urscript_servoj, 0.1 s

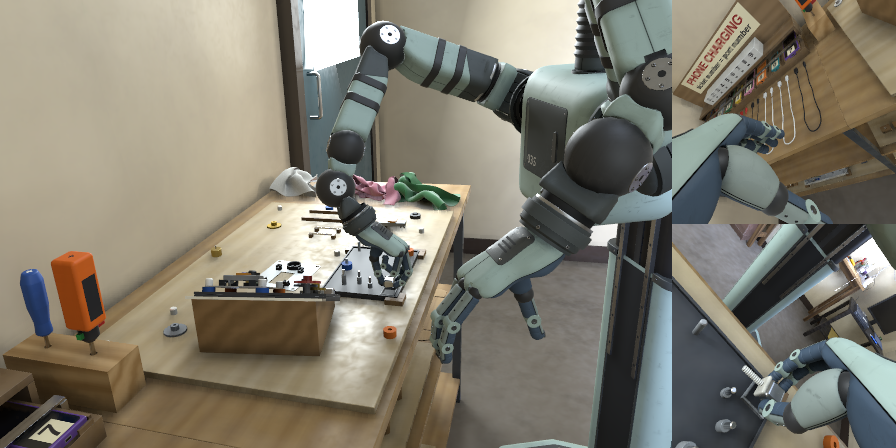R joints 118 8 33 100 15 -52 -147, 377 -69 48, 3 -1 -100, -91 41 -3, 16, tips 13 24 104, 21 52 105, 5 53 105, -8 36 47. L joints 156 4 -65 130 -52 -6 -38, 369 411 213, -1 -2 -100, -100 -1 1, 81, tips 13 10 103, 18 -89 104, 3 -89 105, -11 -90 102. Torso joints 684. Base. Camera 557 897 527, -8 -93 -35, -99 11 -6
servoj([2.0604, 0.1451, 0.5734, 1.7375, 0.2672, -0.8998, -2.5728]) # right
rq_move(206) # right
set_thumb([0.013, 0.024, 0.104]) # right
set_index([0.021, 0.052, 0.105]) # right
set_middle([0.005, 0.053, 0.105]) # right
set_ring([-0.008, 0.036, 0.047]) # right
servoj([2.7141, 0.0646, -1.1265, 2.2698, -0.9040, -0.1121, -0.6701]) # left
rq_move(0) # left
set_thumb([0.013, 0.010, 0.103]) # left
set_index([0.018, -0.089, 0.104]) # left
set_middle([0.003, -0.089, 0.105]) # left
set_ring([-0.011, -0.090, 0.102]) # left
set_torso([0.684])
set_base([0.000, 0.000, 0.0000])

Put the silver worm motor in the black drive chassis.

servoj([2.0617, 0.1488, 0.5691, 1.7416, 0.2664, -0.8977, -2.5765]) # right
rq_move(252) # right
set_thumb([0.013, 0.036, 0.101]) # right
set_index([0.019, 0.046, 0.104]) # right
set_middle([0.005, 0.047, 0.103]) # right
set_ring([-0.008, 0.037, 0.047]) # right
set_base([0.000, 0.000, 0.0003])
